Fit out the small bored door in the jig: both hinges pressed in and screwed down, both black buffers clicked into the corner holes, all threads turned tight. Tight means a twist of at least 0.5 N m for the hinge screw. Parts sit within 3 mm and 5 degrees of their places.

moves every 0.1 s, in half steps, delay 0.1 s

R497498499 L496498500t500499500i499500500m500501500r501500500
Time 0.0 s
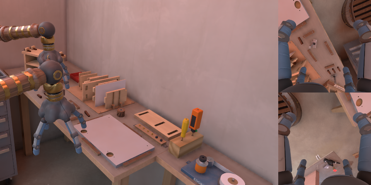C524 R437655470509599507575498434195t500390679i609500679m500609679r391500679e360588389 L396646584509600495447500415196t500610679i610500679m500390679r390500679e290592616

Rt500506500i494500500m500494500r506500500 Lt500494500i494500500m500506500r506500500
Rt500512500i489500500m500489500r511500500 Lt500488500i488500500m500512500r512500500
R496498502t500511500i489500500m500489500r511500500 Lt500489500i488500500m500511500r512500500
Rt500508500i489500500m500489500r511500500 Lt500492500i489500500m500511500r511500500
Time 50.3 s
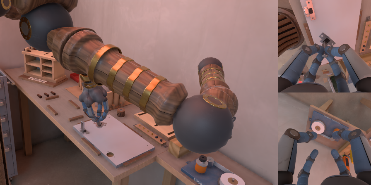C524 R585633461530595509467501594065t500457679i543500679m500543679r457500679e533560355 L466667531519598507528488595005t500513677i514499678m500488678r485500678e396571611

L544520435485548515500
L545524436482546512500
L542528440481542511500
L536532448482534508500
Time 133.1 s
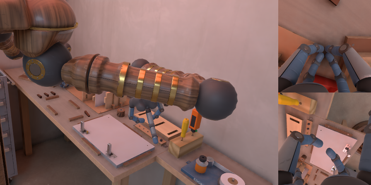C524 R523651511520595523405525480019t500480663i644500660m500519663r357500660e553568401 L381701699495600503411497454013t500516679i516500679m500484679r484500679e337613605

L486496474
L487498473499502503500
L490498474
L493498472499506498500
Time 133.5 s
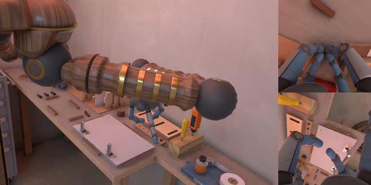C524 R523651511520595523405525480019t500480663i644500660m500519663r357500660e553568401 L378701694494600503411496455013t500516679i516500679m499484679r484500679e331615602

L495498471498512496500
L501498472496518497500e485500494
L504498475495524496500e490496499
L508498477495528496500
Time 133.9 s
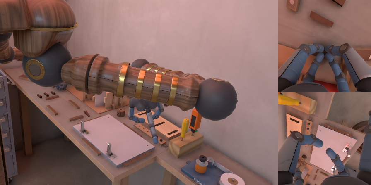C524 R523651511520595523405525480019t500480663i644500660m500519663r357500660e553568401 L377701688497600502406498465013t500516679i516500679m499484679r484500679e325617598

L509498479497532495500
L510498481498534496500
L509498484499534498500
L508496486499534498500
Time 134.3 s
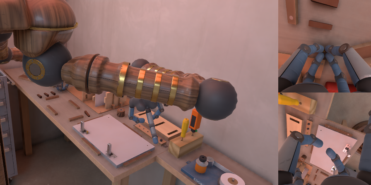C524 R523651511520595523405525480019t500480663i644500660m500519663r357500660e553568401 L380701684500600501401500489013t500516679i516500679m499484679r484500679e323618597

L508496486499534498500
L508498486500532500500
L508498486500532500500e499488507
L508496486500534500500
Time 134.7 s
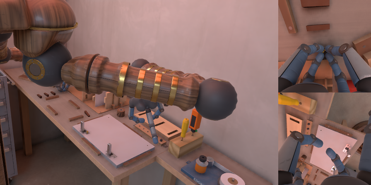C524 R524651511520595523405525480019t500480663i644500660m500519663r357500660e553568401 L381701682500600500401500512012t500516679i516500679m499484679r484500679e322617597

L508496486500534500500
L511498487500534500500
L511498487500534500500
L511496487500534500500
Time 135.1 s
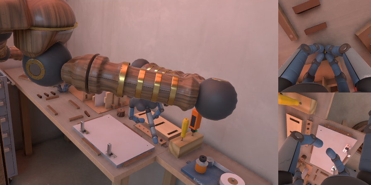C524 R523651511520595523405525480019t500480663i644500660m500519663r357500660e553568401 L384701679500600500409500541012t500516679i516500679m499484679r484500679e320615597

L511496487500532500500
L509498488500530500500
L508498489500528500500
L508498489500524500500r501499500
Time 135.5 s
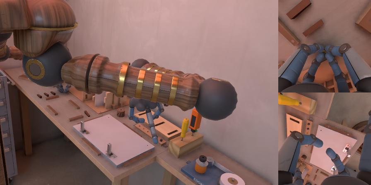C524 R524651511520595523405525480019t500480663i644500660m500519663r357500660e553568401 L386701678500600500420500560012t500516679i516500679m499484679r484500679e320615597

L506498490500520500500
L502496492500516500500
L502496495500512500500e501492506
hold
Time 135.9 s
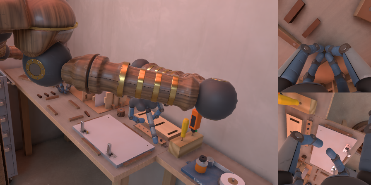C524 R524651511520595523405525480019t500480663i644500660m500519663r357500660e553568401 L387701676500600500432500573012t500516679i516500679m499484679r485500679e319614598

L501498497
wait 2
Lt500499500i498500500m501502500r501500500
Lt500498499i496500498m501504498r504500498
Lt500499500i498500500m500502500r501500500
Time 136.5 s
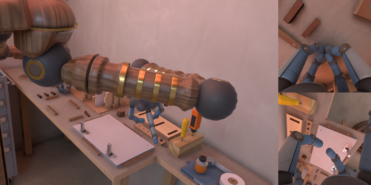C524 R524651511520595523405525480019t500480663i644500660m500519663r357500660e553568401 L387701676500600500433500574011t500515679i515500679m500485679r485500679e319613598

L501496497500492500500t500498499i497500498m500503498r503500498
L501496497500482500500i498500499m500502499
L498498496502470499500t500500501i501500501m500499501r499500501
L498498496500458500500t500499500i499500500m500501500r501500500
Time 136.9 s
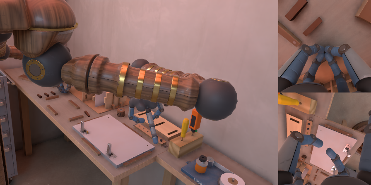C524 R524651511520595523405525480019t500480663i644500660m500519663r357500660e553568401 L387701676500600500426500567007t500514678i513500678m500487678r487500677e319614598

L500498496500444500500i498500499m500502499r502500499
L501498497500434500500t500501500i500500501m500499500r500500501e511514496
L499498498500430500500i501500501m500499501r499500501
L501498497500428500500
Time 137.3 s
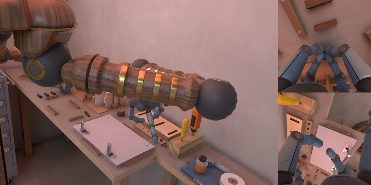C524 R524651511520595523405525480019t500480663i644500660m500519663r357500660e553568401 L387701676500600500406500534007t500513678i514500678m500487678r486500678e320617596

L501498497500428500500
L501498497500428500500r499501500e515518494
L499498498501428502500
L500498496501428502500
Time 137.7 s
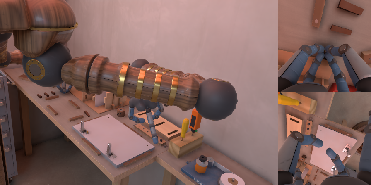C524 R524651511520595523405525480019t500480663i644500660m500519663r357500660e553568401 L387701676500600500404500472009t500515679i514500679m500486679r486500679e322622594

L500498496500428500500
L499498498500430500500e516516496
L499498498500430500500
L499498498500428500500
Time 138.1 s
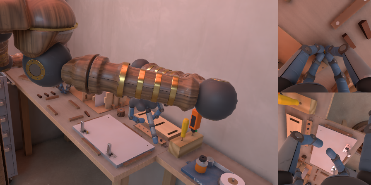C524 R524651511520595523405525480019t500480663i644500660m500519663r357500660e553568401 L387701676500600500433500426009t500515679i514500679m500486679r485500679e325627592

L501498497500428500500
L501496497500428500500e518514495
L501498497501428502500r501500500
L498498496501428502500
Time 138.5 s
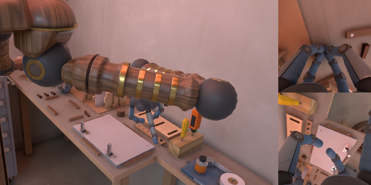C524 R524651511520595523405525480019t500480663i644500660m500519663r357500660e553568401 L387701676500600500483500401009t500515679i514500679m500486679r485500679e328631589

L500498496500430500500
L501498497500432500500e519514494
L501498497500438500500
L499498498503446501500
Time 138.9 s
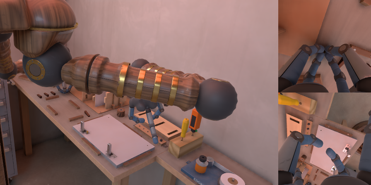C524 R524651511520595523405525480019t500480663i644500660m500519663r357500660e553568401 L387701676500600500536499407009t500515679i514500679m500486679r486500679e332636587

L499498498501456502500
L501498497500466500500
L501498497500476500500e505500502
L500498496500484500500
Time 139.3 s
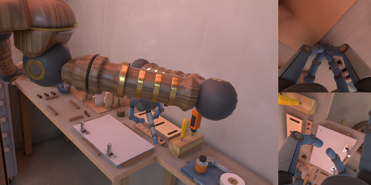C524 R524651511520595523405525480019t500480663i644500660m500519663r357500660e553568401 L387701676500600500562500421009t500515679i514500679m500486679r486500679e335638585

hold
hold
hold
Lt500503500i503500500m499496500r497500500
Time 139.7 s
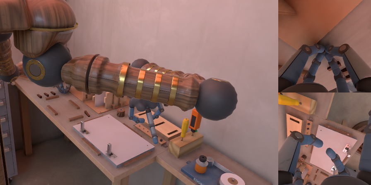C524 R524651511520595523405525480019t500480663i644500660m500519663r357500660e553568401 L387701676500600500567500426009t500515679i514500679m500486679r486500679e335638585

Lt500508500i508500500m499489500r491500500
L501496497t500508500i508500500m499488500
Li506500500m500493500
L499496498m500498500
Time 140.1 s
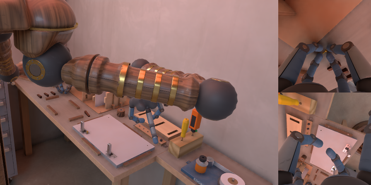C524 R524651511520595523405525480019t500480663i644500660m500519663r357500660e553568401 L387701676500600500567500426026t500522679i521500679m499477678r479500679e335638585

hold
Lm501501500
hold
L501498497500502500500
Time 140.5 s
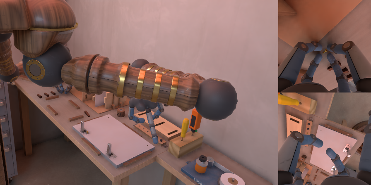C524 R524651511520595523405525480019t500480663i644500660m500519663r357500660e553568401 L387701676500600500567500426028t500523679i523500679m500476679r477500679e335638585

L501498497500516500500
L499496498502536499500
L496496497502554499500
L496496497500564500500e484478513
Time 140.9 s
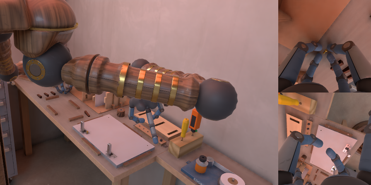C524 R524651511520595523405525480019t500480663i644500660m500519663r357500660e553568401 L387701676500600500551500414027t500523679i523500679m500476679r477500679e334638586

L499496498500566500500
L497498499500562500500
L499498498500548500500
L498496496500532500500
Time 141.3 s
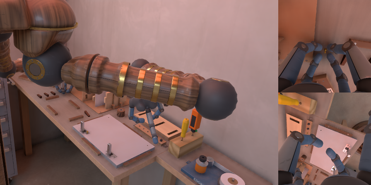C524 R523651511520595523405525480019t500480663i644500660m500519663r357500660e553568401 L387701676500600500505500400027t500523679i523500679m500476679r477500679e331634588

L500498496500516500500
hold
L499496498
hold
hold
